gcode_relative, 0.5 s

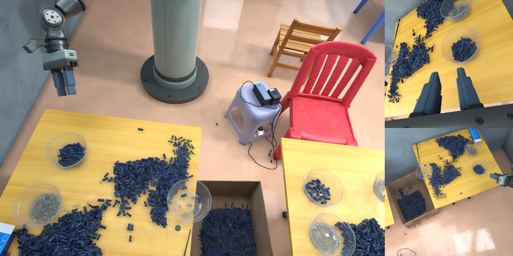R 785 -248 718, 73 26 -63, 1 -93 -37, 27. Camera 1285 160 1377, -54 0 -84, -10 99 7

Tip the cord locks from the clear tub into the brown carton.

G91 G1 X58.0 Y-52.7 Z-64.8 A6.6 B2.0 C-12.0 S27.3
